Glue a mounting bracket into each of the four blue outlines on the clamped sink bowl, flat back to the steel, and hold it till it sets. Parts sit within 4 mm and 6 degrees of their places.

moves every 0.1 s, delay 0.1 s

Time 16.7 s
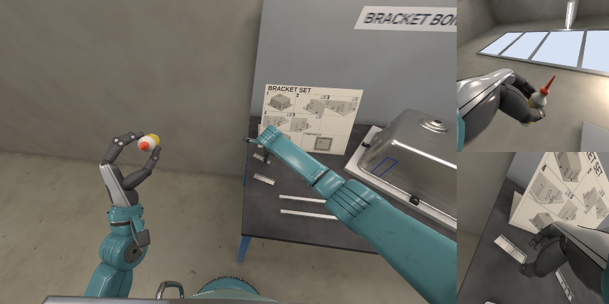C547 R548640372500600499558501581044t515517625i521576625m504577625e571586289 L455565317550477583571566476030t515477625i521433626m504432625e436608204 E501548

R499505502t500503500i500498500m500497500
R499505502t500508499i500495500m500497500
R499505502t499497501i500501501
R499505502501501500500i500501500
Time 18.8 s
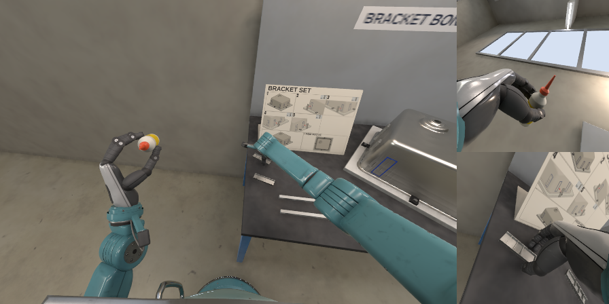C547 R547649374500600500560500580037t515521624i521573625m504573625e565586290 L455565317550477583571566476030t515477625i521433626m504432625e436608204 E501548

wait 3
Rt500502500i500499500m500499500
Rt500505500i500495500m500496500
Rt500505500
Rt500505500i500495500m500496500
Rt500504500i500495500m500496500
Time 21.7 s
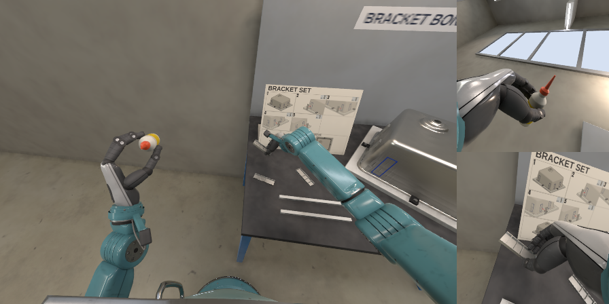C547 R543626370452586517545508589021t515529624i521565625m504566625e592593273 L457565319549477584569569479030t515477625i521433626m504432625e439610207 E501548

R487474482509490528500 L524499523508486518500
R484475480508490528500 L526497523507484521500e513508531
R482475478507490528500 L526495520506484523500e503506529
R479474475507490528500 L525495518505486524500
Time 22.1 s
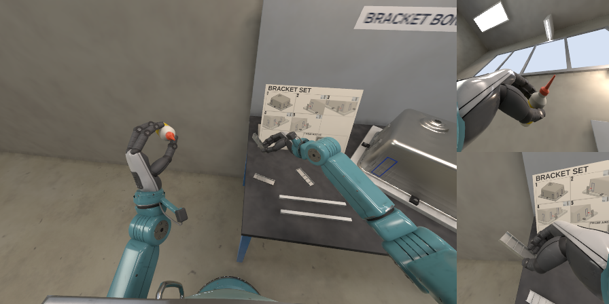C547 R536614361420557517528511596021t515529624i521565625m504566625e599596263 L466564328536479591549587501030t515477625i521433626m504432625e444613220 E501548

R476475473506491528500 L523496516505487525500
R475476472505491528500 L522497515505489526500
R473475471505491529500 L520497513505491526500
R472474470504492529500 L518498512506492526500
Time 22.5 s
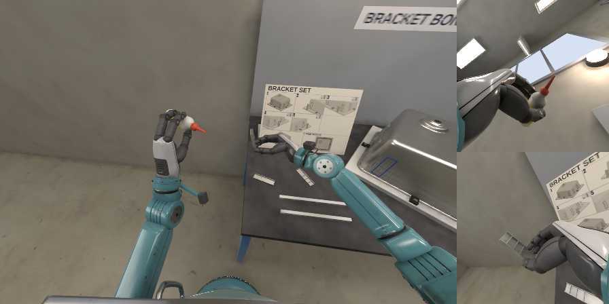C547 R525601350402519508510509599021t515529624i521565625m504566625e599600255 L476563335525483595512598515030t516477625i521433626m504432625e443615230 E501548

R470473469504492529500 L517499511508493526500
R470472469504492529500 L514501510509496526500
R472472471504493529500 L511503509509498526500
R478476476504495524500 L508503507508499521500
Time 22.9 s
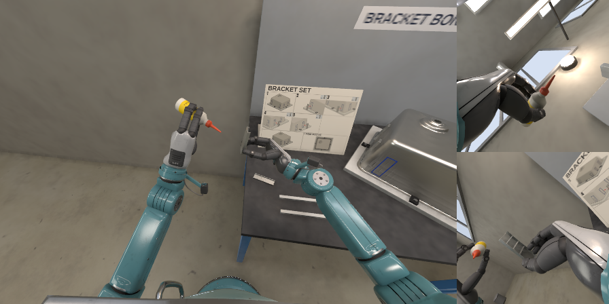C547 R512588336403476497496504600021t515529624i521565625m504566625e581610245 L483563340524480595473593526030t516477625i521433626m504432625e433614240 E501548

R484482482503497518500e467510487 L505502505507500515500
R492490490502498510500 L504501503504500509500t499492498i499506498
R497497497
L500500500
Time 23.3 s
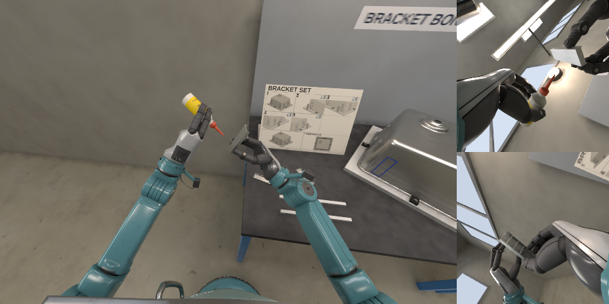C547 R507580329411456492491499600021t515529624i521565625m504566625e572613241 L485563341527477594455583533030t515478624i521434625m504432625e427613245 E501548

hold
L501501499
L506506495
L512512491
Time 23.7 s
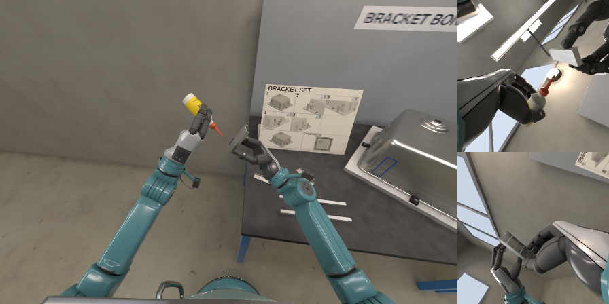C547 R507581329411456491491499600021t515529624i521565625m504566625e572613241 L486564341527477594455583533030t515478624i521434625m504432625e428613244 E501548

L513512490
L510509493
L506506496
L504503497
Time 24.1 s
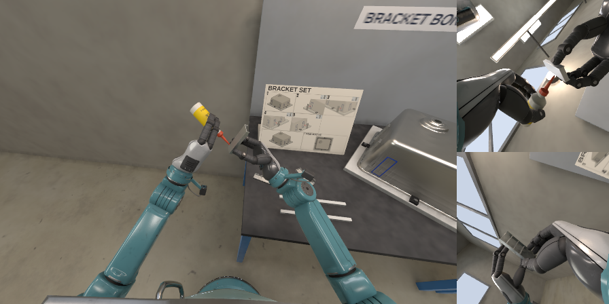C547 R507581329411456491491499600021t515529624i521565625m504566625e572613241 L491568337527477594455583533030t515478624i521434625m504432625e431614240 E501548

L505495498
L507488499
L508486500
L508486501
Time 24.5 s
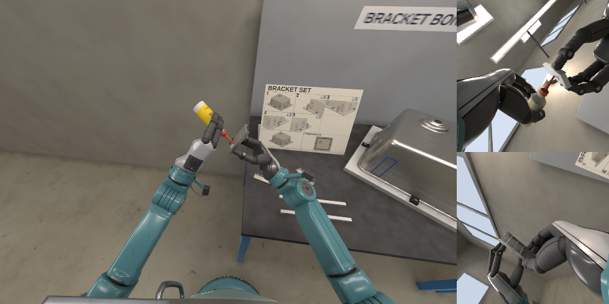C547 R507581329411456491491499600021t515529624i521565625m504566625e572613241 L493565337527477594455583533030t515478624i521434625m504432625e433614241 E501548

L507485500
L507485500
L507486500
L506486500
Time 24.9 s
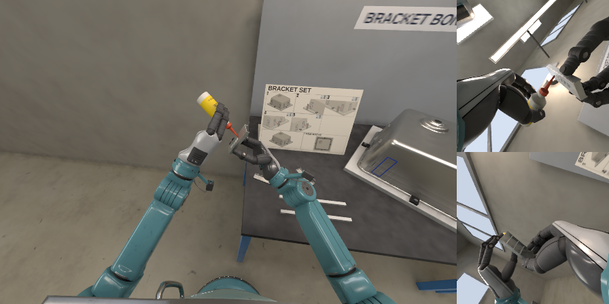C547 R507581329411456491491499600021t515529624i521565625m504566625e572613241 L496559337527477594455583533030t515478624i521434625m504432625e435614244 E501548

L501489502
L495493504
L487496507
L482499509
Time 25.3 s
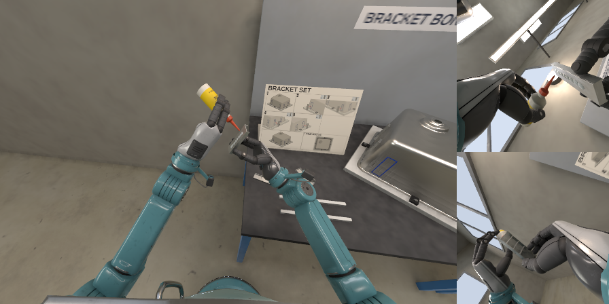C547 R507581329411456491491499600021t515529624i521565625m504566625e572613241 L494555339527477594455583533030t515478624i521434625m504432625e433613247 E501548

L480505509
L481508507
L488506504
hold
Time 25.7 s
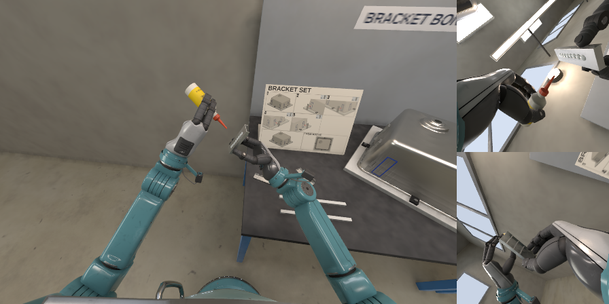C547 R507581329411456491491499600021t515529624i521565625m504566625e572613241 L487557342527477593455583533030t515478624i521434625m504432625e428612248 E501548

hold
hold
E491499
E467494
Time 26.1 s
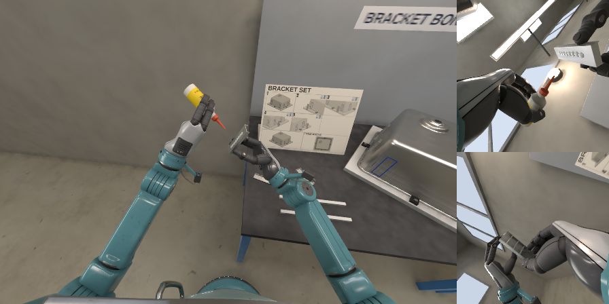C547 R506581330411456491490499600021t515529624i521565625m504566625e572613242 L486558342526477594455583533030t515478624i521434625m504432625e428612247 E501548

E436487
E410482
E403480
E418483
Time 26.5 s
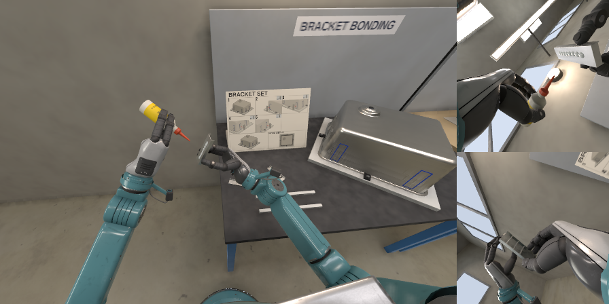C543 R474582325419456462458499591021t515529624i521565625m504566625e565614263 L452559330495477597447583516030t515478624i521434625m504432625e427613222 E482544

E449490
Lt501491499i500504499
hold
hold
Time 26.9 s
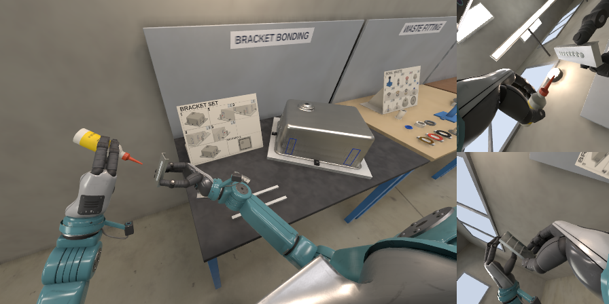C541 R458583319427456449443499582021t515529624i521565625m504566625e559615274 L435559320478477595445583507030t515478624i521434625m504432625e430614208 E472542

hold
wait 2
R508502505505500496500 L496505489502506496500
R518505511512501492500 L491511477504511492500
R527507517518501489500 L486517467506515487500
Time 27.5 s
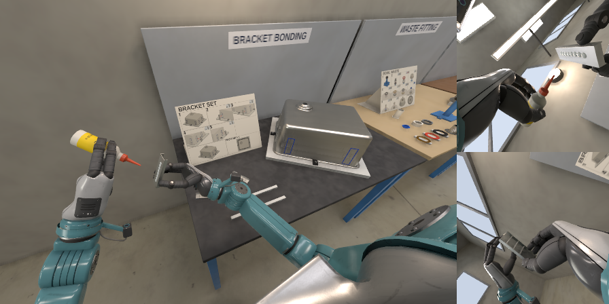C541 R461583320425462446443497582021t515529624i521565625m504566625e563614277 L434561316482476595449585511030t515478625i521433625m504432625e428614204 E472542

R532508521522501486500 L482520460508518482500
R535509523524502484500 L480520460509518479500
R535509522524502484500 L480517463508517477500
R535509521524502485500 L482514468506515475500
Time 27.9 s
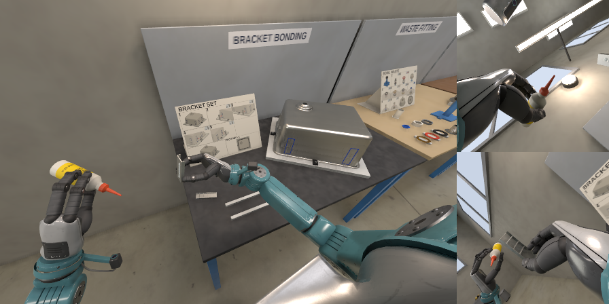C541 R474589329419497442443482580021t515529624i521565625m504566625e578607287 L427569300499468595478593531030t515478625i521433625m504432625e427613191 E472542

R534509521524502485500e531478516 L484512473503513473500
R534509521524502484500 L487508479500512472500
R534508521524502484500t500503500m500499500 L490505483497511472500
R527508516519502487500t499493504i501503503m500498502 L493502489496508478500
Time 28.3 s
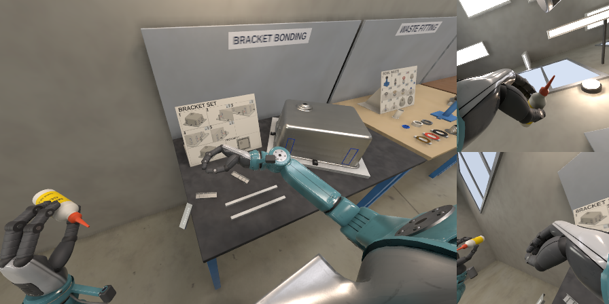C541 R489594338421536451440468573002t516541621i520555623m504562624e590598293 L421573289504466594522592533030t515478625i521433625m504432625e432612182 E472542

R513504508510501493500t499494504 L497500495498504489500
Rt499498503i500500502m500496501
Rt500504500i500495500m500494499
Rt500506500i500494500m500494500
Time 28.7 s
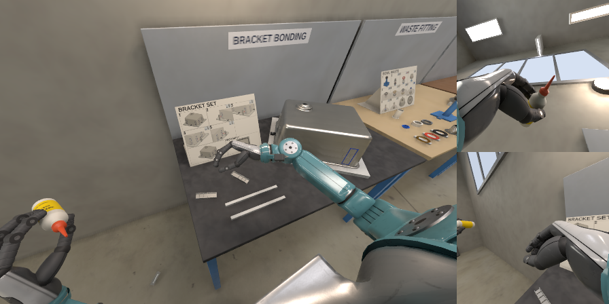C541 R495597342424550457437464569006t515537625i521557626m504558626e593596294 L419574287504468595537588528030t515478625i521434625m504432625e434612180 E472542

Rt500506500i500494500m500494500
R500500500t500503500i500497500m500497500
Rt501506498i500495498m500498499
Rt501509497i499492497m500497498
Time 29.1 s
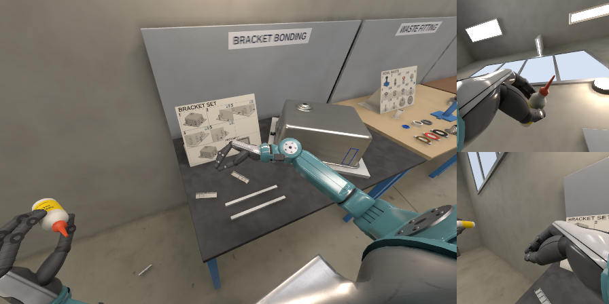C541 R494596342424549457437464569000t515541625i521552626m504552626e593596294 L419574287504468595537588528030t515478625i521434625m504432625e434612180 E472542

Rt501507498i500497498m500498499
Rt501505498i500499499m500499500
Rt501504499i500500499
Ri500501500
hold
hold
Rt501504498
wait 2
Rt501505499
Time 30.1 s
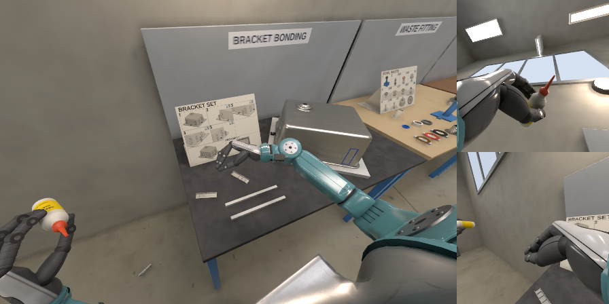C541 R494596342424549457437464569000t514540625i521549625m504551625e593596294 L419574287504468595537588528030t515478625i521434625m504432625e434612180 E472542

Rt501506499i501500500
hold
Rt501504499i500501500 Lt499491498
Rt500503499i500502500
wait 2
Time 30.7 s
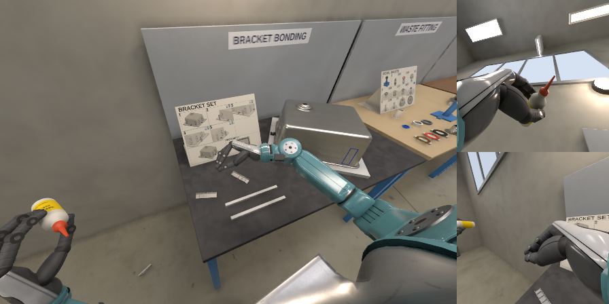C541 R494596342424549457437464569000t514540625i522549625m504551625e593596294 L419574287504468595537588528030t514478624i521434625m504432625e434612180 E472542

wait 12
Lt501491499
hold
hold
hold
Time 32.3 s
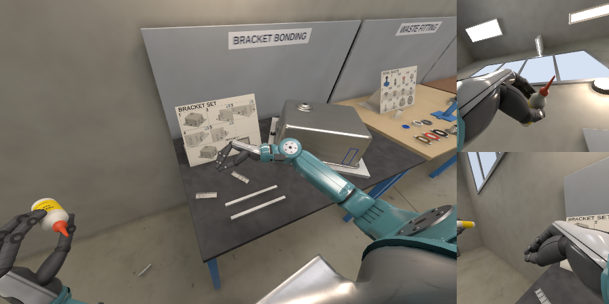C541 R494596342424549457437464569000t514541625i522550625m504551625e593596294 L419574287504468595537588528030t515478625i521434625m504432625e434612180 E472542

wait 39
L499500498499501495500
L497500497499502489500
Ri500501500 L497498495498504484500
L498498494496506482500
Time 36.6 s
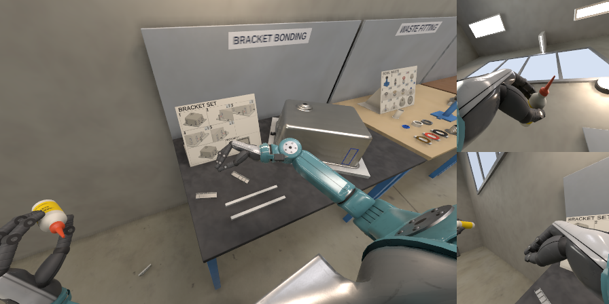C541 R494596342424549457437464569000t514541625i522550625m504551625e593596294 L418574287503469595547584526030t515478625i521434625m504432625e437612178 E472542

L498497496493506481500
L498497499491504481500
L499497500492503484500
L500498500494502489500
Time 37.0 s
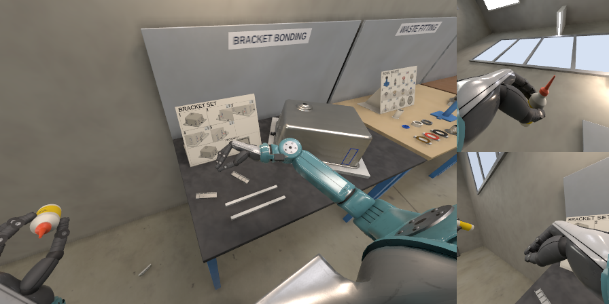C541 R494596342424549457437464569000t514540625i522549625m504551625e593596294 L418573285503478598570570513030t515478625i521434625m504432625e448611174 E472542

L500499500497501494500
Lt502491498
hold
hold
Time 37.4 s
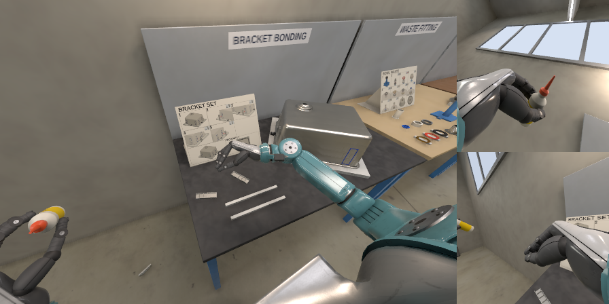C541 R494596342424549457437464569000t514540625i522549625m504551625e593596294 L418572285503482598576565510030t515478625i521433625m504432625e451611174 E472542

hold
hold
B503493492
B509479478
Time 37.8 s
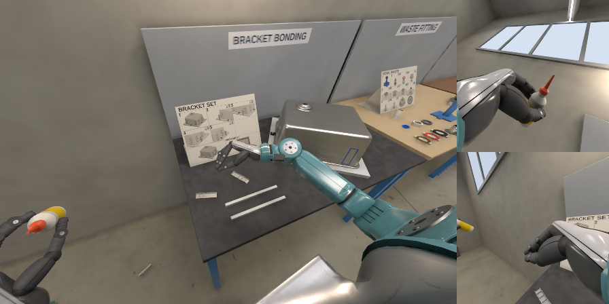C541 R495596342424550457437464569000t514540625i522549625m504551625e594596294 L418573286503482598576564510030t516478624i521433625m504432625e452611174 E472542

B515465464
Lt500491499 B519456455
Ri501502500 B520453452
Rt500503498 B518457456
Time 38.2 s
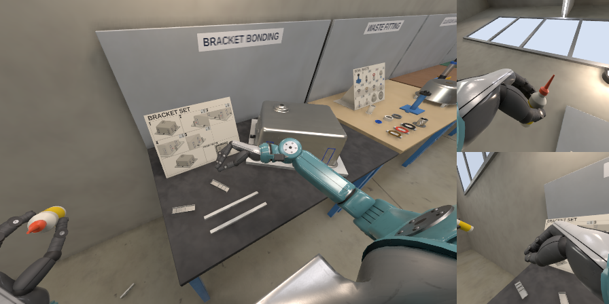C541 R494597342424549457437464569000t514540625i522549625m504551625e593596293 L418572285503482598576565510030t516478625i521433625m504432625e451611173 E472542

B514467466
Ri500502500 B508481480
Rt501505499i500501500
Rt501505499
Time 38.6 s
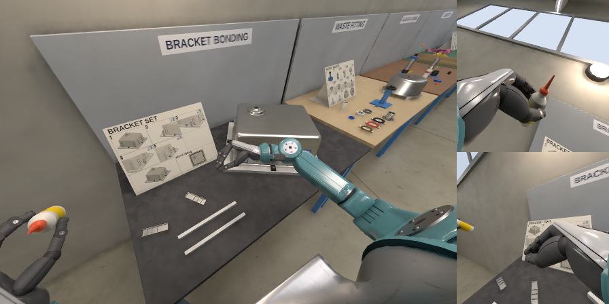C542 R494597341424549457437464569000t514540624i522549625m504551625e592596293 L418572285503482598576565510030t516478625i521433625m504432625e451611173 E472542

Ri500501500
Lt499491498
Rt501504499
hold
